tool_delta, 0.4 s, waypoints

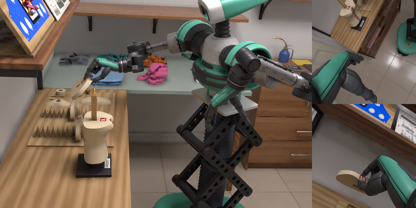R -249 588 1524, -68 67 -28, -69 -72 -6, 5, tips 15 31 124, 16 58 126, 7 45 63, -10 42 56, -22 42 51. L 264 548 1097, 33 93 -14, 86 -36 -37, 96, tips 15 12 123, 21 -106 124, 4 -106 125, -13 -107 122, -28 -104 102. Base. Camera 910, 2 41 91, 100 -6 0

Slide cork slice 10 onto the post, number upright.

R584478435448504487495t502516495i503484494m500500500r500500500l501499501 L500500500 B500500500
